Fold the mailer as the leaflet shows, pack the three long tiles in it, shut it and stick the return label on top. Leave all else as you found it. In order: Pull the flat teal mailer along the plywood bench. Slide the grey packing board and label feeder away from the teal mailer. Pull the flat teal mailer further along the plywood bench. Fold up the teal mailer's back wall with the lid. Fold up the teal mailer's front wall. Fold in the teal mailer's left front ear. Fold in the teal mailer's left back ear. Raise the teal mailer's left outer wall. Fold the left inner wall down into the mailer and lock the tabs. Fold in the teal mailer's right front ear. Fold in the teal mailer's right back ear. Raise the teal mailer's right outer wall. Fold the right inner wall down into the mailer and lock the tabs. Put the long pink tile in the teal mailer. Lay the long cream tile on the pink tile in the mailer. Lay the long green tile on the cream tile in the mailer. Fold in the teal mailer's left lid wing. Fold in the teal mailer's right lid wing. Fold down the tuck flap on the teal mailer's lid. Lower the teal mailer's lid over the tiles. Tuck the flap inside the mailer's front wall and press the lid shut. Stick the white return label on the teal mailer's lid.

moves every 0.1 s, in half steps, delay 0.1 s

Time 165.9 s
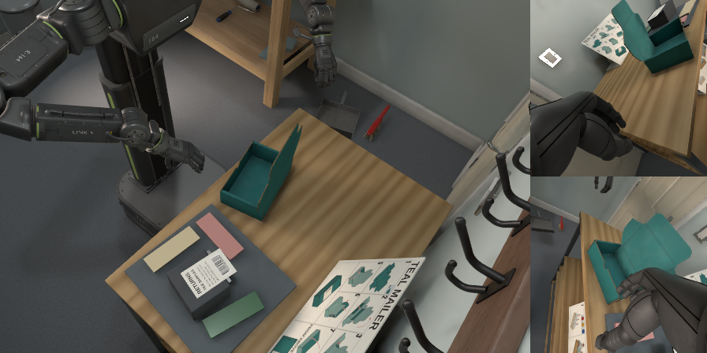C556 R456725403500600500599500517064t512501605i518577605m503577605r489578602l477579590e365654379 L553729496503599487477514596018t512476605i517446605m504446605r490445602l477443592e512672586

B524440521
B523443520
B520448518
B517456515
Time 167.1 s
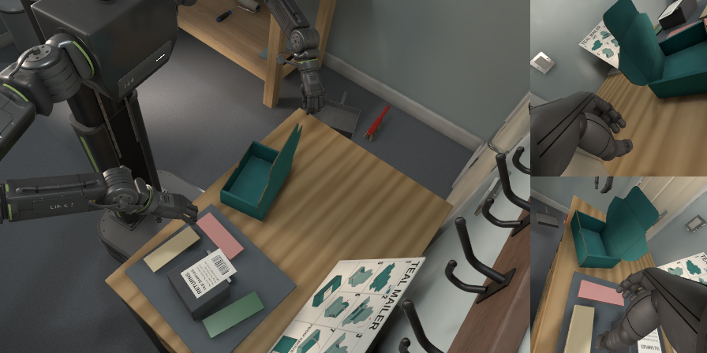C556 R455724370500600500597501526064t512501605i518577605m503577605r489578602l477579590e367654339 L544729471504599487469514594018t513476605i517446605m504446605r490445602l477443592e496672559

hold
hold
hold
R520506509500486500500
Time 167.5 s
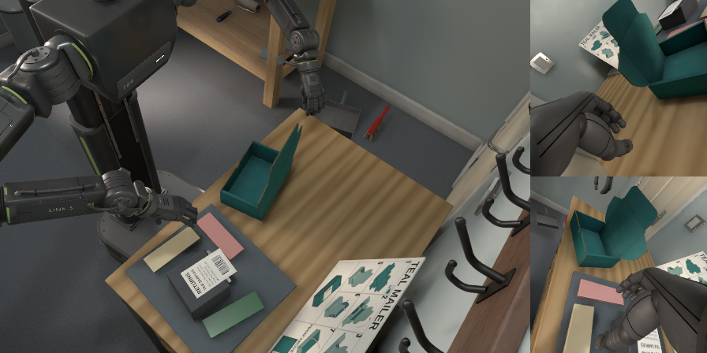C556 R455724369500600500597500526064t512501605i518577605m503577605r489578602l477579590e367654339 L543729470504599487469514594018t513476605i517446605m504446605r490445602l477443592e496672558

R544514513500472500500e567498481 Le498502501
R562522516500462500500e595494474
R572524518500456500500e609496478
R575526522499456498500
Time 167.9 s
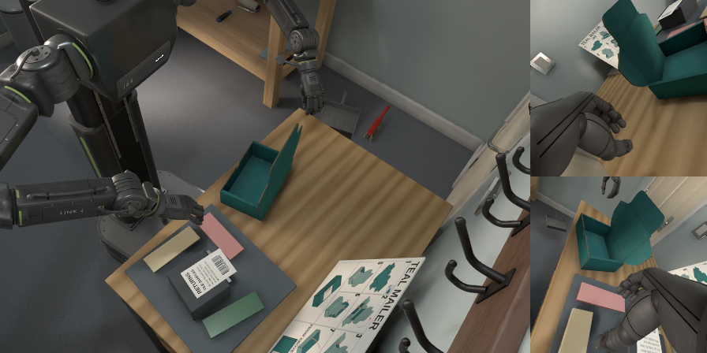C556 R462727371499600501592500539064t512501605i518577605m503577605r489578602l477579590e379654336 L543729470504599487469514594018t513476605i517446605m504446605r490445602l477443592e496672558

R573526523499454498500
R573532523499454498500
R569542521500456497500
R558566517500464497500
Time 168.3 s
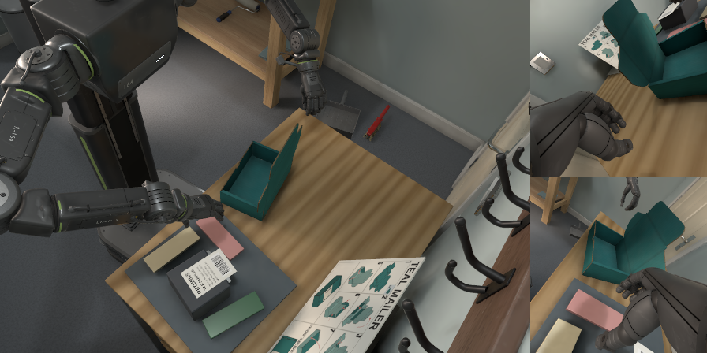C556 R473731374499600500580501560064t512501605i518577605m503577605r489578602l477579590e396654335 L543729470504599487469514594018t513476605i517446605m504446605r490445602l477443592e496672559

R540586514500476497500
R522574508
R507548505499494498500
hold
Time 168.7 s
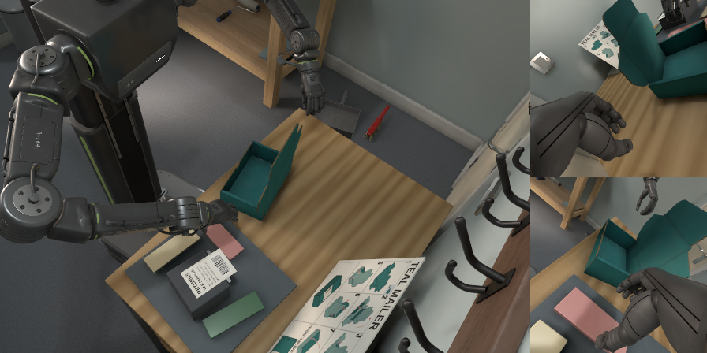C556 R480743376500600500571500570064t512501605i518577605m503577605r489578602l477579590e405661336 L544729470504599487469514594018t513476605i517446605m504446605r490445602l477443592e496672559

hold
hold
hold
R497522497
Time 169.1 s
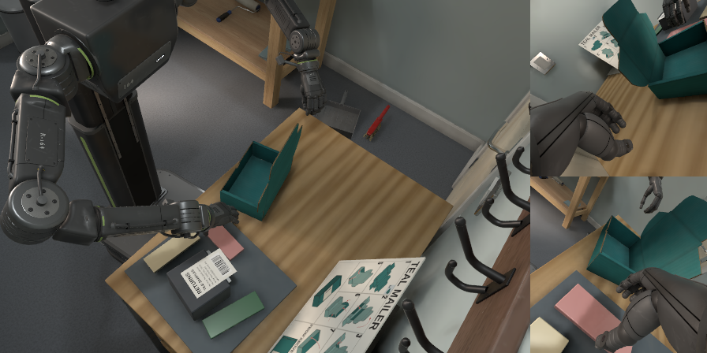C556 R480744376500600500570500571064t512501605i518577605m503577605r489578602l477579590e406662336 L543729470504599487469514594018t513476605i517446605m504446605r490445602l477443592e496672559

R497544497e515522506
R497558497e518534509
R499558498e518534509
R499550498502500499500e515530509
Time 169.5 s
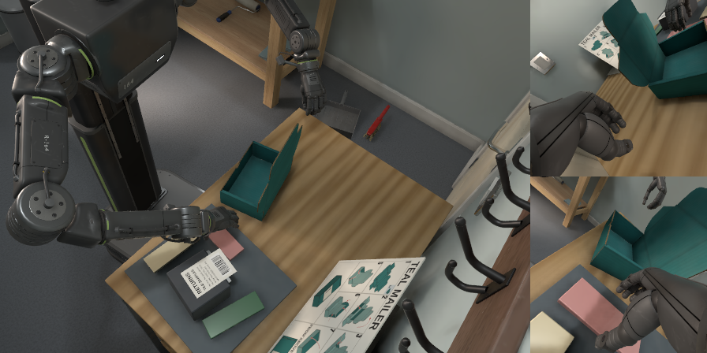C556 R480752375500600500570500571064t512501605i518577605m503577605r489578602l477579590e408666337 L544729470504599487469514594018t513476605i517446605m504446605r490445602l477443592e496672559

R497538500e511524507
R497524500e507516505
Re505510503
hold
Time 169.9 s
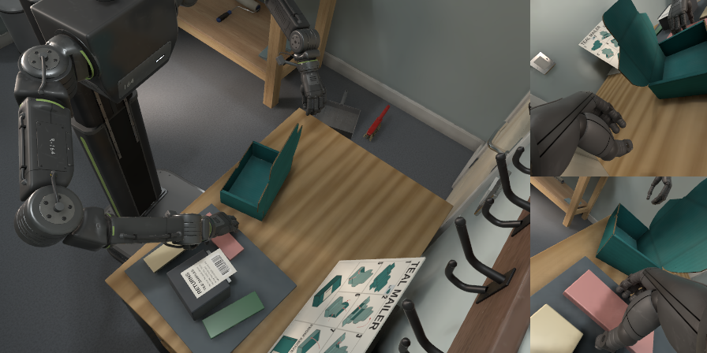C556 R480757375500600501570499571064t512501605i518577605m503577605r489578602l477579590e409669338 L544729470504599487469514594018t513476605i517446605m504446605r490445602l477443592e496672559

Rt500502500i500497500m500497500r500497500l500497501
Rt500507500i500492500m500492500r500491500l500492501
Rt500511500i500488500m500488500r500487500l500489501
Rt500511500i500488500m500488500r500488500l500487500
Rt500510500m500488500r500488500l500489500
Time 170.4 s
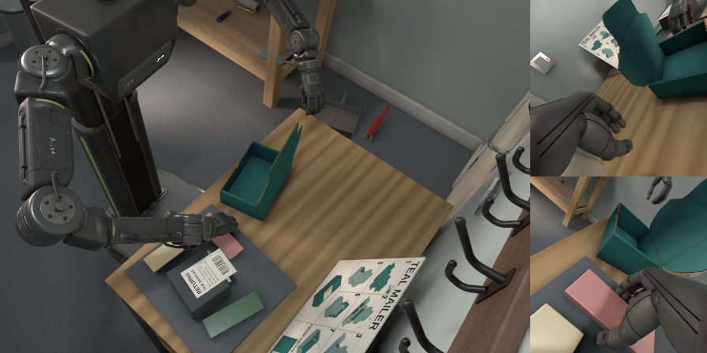C556 R480757375501600501570499571050t512507605i518569605m503570606r489568602l477569592e409669338 L544729470504599487469514594018t513476605i517446605m504446605r490445602l477443592e496672559

Rt501507500i500497500m500498500r501499500l500498500
R497500500t502527495i499488498m500495498r501497499
Rt504545485i499479495m500491497r501494499
Rt504549481i499475493m500488497
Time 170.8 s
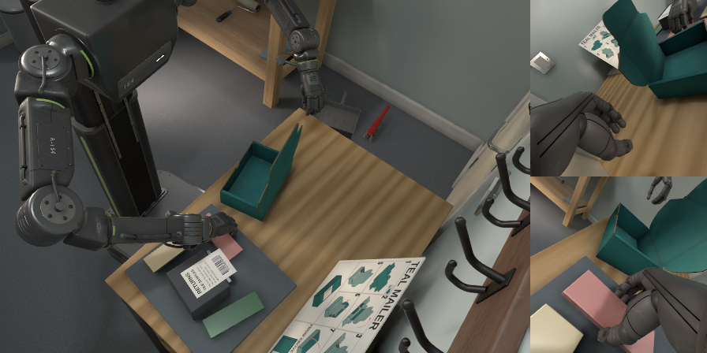C556 R480757375500600500570499571045t513509605i517566606m503566605r490566602l477564592e409669338 L544729470504599487469514594018t513476605i517446605m504446605r490445602l477443592e496672559

Rt505549479i500471491m500485496l500499500
Rm501484496l500496500
Rt504548479i500470491
Rr500492498
hold
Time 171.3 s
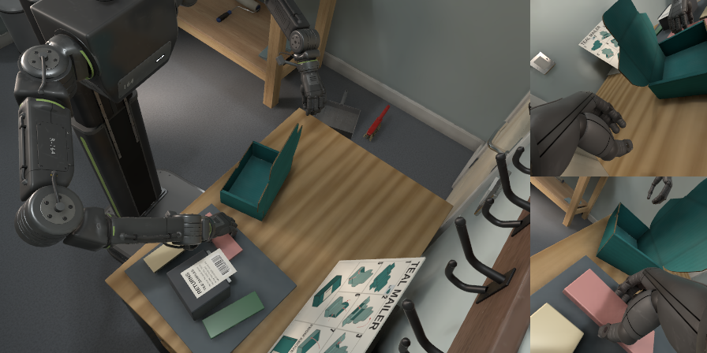C556 R480757375500600500571499571043t514511605i518567606m504566605r489565602l477561592e409669338 L544729470504599487469514594018t513476605i517446605m504446605r490445602l477443592e496672559

hold
R497488500
R497470500
R498430501500502500500
R498396501500504500500
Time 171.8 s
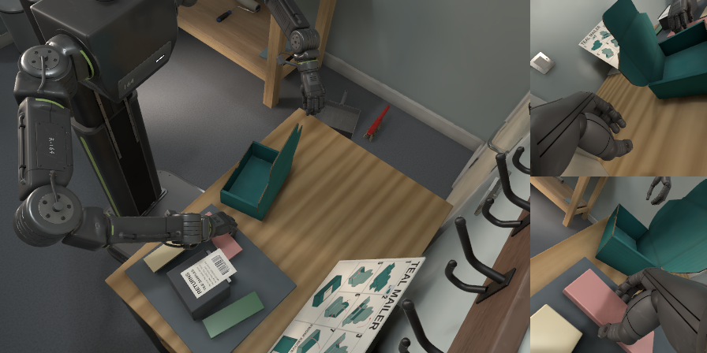C556 R480753375500600500571500571043t514510605i518567606m504566605r489565602l477561592e408666337 L544729470504599487469514594018t513476605i517446605m504446605r490445602l477443592e496672559

R499386506500518500500t502549479r501493499
R499400508500532500500
R502428512500542500500e476460493
R503452513501548502500
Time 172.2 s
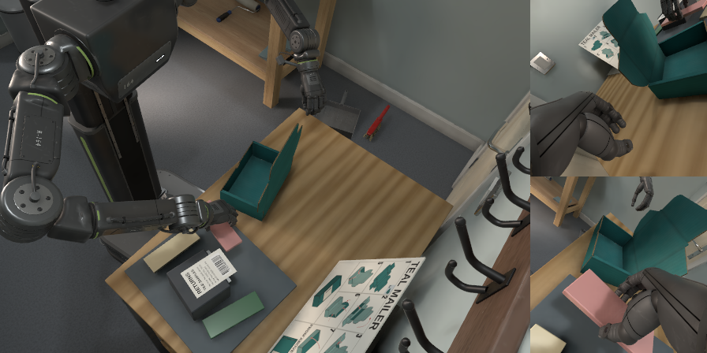C556 R480738376500600500579500561043t513510605i518567606m504566605r490566602l477561592e404657336 L543729470504599487469514594018t513476605i517446605m504446605r490445602l477443592e496672559

R503472513501552502500
R503484513500554500500
R503490513502554499500
R504492515500554497500
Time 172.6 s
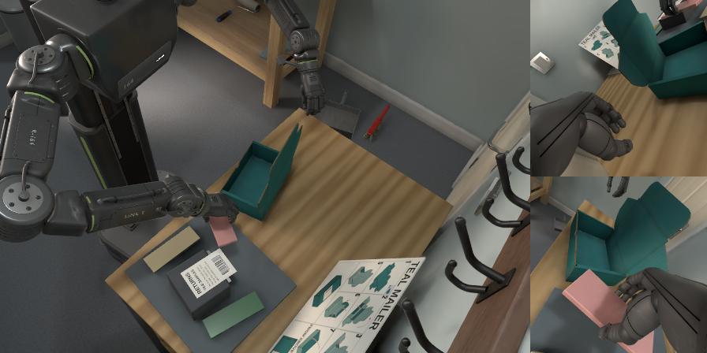C556 R481734378499600500593501537043t513510605i518567606m504566605r490566602l477561592e401658335 L544729470504599487469514594018t513476605i517446605m504446605r490445602l477443592e496672559

R506494516500554497500
R508496519500554497500
R512498527500554497500
R516500536500554500500
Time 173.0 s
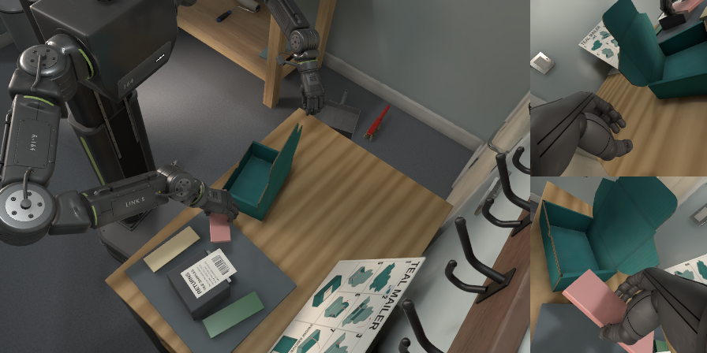C556 R482734381500600500600500510043t513510605i518567606m504566606r490566602l477561592e401665336 L543729470504599487469514594018t513476605i517446605m504446605r490445602l477443592e496672559

R527502555500554500500e572546521
R538504578500550500500e602546533
R551506600500546497500e632544550
R561510618500540497500e648546570
